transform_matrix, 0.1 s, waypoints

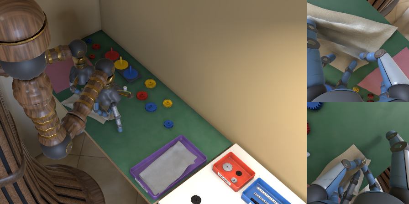R 398 87 817, 1 -1 -100, -100 -8 -1, 0, tips 0 2 176, 115 0 177, 0 21 176, -116 0 177. L 345 265 799, 5 0 -100, -99 -10 -5, 17, tips 0 20 175, 142 0 161, 0 -17 174, -140 0 162. Base. Camera 47 -1104 2297, 29 59 -75, 91 -41 3
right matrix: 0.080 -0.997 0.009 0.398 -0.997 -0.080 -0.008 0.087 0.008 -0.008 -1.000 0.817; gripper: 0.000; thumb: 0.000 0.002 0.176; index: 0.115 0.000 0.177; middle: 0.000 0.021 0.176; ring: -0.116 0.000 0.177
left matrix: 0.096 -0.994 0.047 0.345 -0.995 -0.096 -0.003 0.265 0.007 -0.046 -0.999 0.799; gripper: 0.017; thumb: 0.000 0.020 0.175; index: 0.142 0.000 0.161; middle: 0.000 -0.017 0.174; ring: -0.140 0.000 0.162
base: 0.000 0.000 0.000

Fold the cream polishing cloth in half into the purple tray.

right matrix: 0.080 -0.997 0.009 0.397 -0.997 -0.080 -0.008 0.087 0.008 -0.009 -1.000 0.817; thumb: 0.000 0.008 0.171; index: 0.116 0.000 0.177; middle: 0.000 0.008 0.170
left matrix: 0.096 -0.994 0.049 0.344 -0.995 -0.096 -0.003 0.265 0.007 -0.049 -0.999 0.799; gripper: 0.008; thumb: 0.000 0.019 0.176; index: 0.139 0.000 0.163; middle: 0.000 -0.015 0.175; ring: -0.138 0.000 0.163
base: 0.001 0.001 0.000
